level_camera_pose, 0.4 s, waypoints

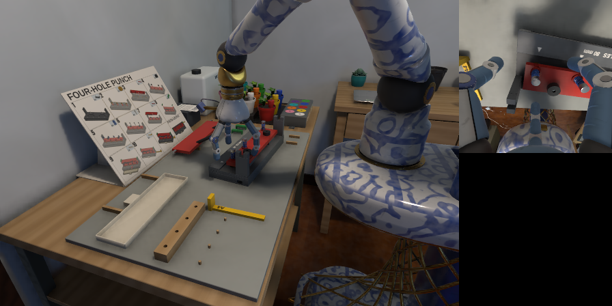R 1 354 727, -1 100 0, 73 1 68, 103, tips 0 -60 147, 52 30 147, -51 30 147. Base. Camera 453, -1 45 89, 100 3 0
R500588432499600500573501568103t500500500i500500500m500500500 B500500500

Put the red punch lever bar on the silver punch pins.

R496582439499600500573501568104
